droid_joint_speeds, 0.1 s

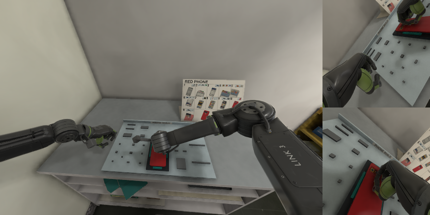R joints 93 8 -115 105 -133 75 -68, 449 41 28, 2 2 -100, 100 -2 2, 0, tips 16 40 103, 20 50 105, 7 44 64, -10 41 57, -22 41 52. L joints 107 81 -123 122 68 -40 24, 418 299 72, 1 0 -100, -90 43 -1, 5, tips 17 -32 107, 18 -61 108, 6 -43 75, -10 -40 67, -21 -39 60. Torso joints 377. Base. Camera 103 7 560, 79 6 -61, 7 -100 0

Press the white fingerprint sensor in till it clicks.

[0.03, 0.01, 0.02, 0.02, 0.03, 0.01, -0.01, 1.00, -0.029, -0.138, 0.094, -0.030, 0.132, 0.088, 0.000, -0.008, 0.108, 0.001, -0.012, 0.093, 0.005, -0.017, 0.079, 0.00, 0.00, 0.00, 0.00, 0.00, 0.00, 0.00, 0.94, 0.000, 0.000, 0.000, 0.000, 0.000, 0.000, 0.000, 0.000, 0.000, 0.000, 0.000, 0.000, 0.000, 0.000, 0.000, -0.001, 0.000, 0.000, 0.00]
